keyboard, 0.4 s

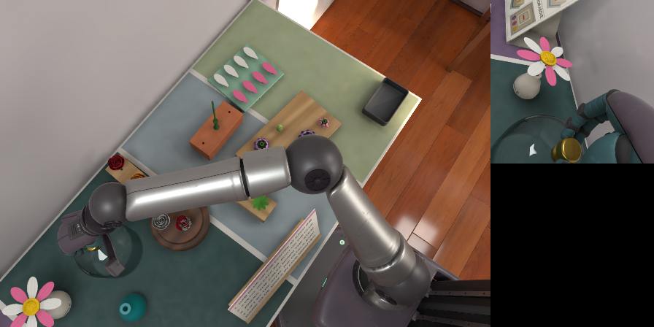R -330 875 92, 0 100 0, -96 0 -29, 20, tips 16 28 124, 23 63 125, 6 63 125, -10 43 55, -22 42 51. Base. Camera 1076, 1 95 31, 100 -1 0

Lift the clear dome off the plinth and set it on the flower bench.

> f17 s1 x15 middle 0 -1 -1
